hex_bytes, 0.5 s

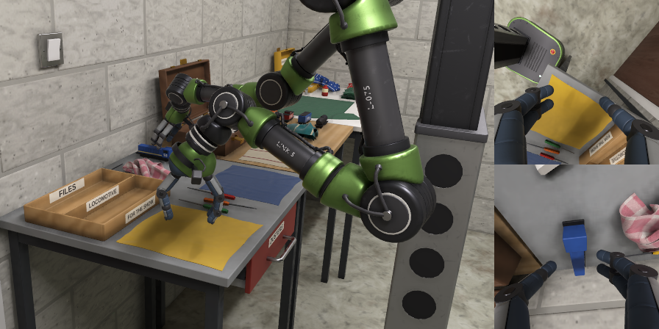R -256 510 1680, -44 88 18, -40 -2 -92, 59, tips 0 -39 146, 12 38 147, -12 38 147. L -92 441 959, -3 100 7, -99 -2 -11, 67, tips 0 43 146, 12 -42 147, -12 -42 147. Base. Camera 1381, 2 33 94, 100 -5 0

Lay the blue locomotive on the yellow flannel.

7F98099907F57F08038658008008008008008008008008007728617EE8408A8939A318007A27F48008517FA8008517FA800800800
